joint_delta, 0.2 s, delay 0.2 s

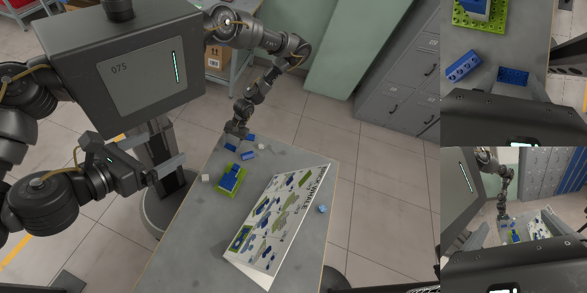R joints 60 46 -31 140 -55 25 -99, 338 -80 1328, -19 93 -31, 94 26 22, 110. L joints 31 67 -122 121 15 -28 -155, 159 295 816, 16 -41 -90, -93 -37 0, 63. Torso joints 893. Base. Camera 620 -146 1715, -45 36 -82, 60 80 3

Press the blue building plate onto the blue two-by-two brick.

L501505500508499497497490 B500500500
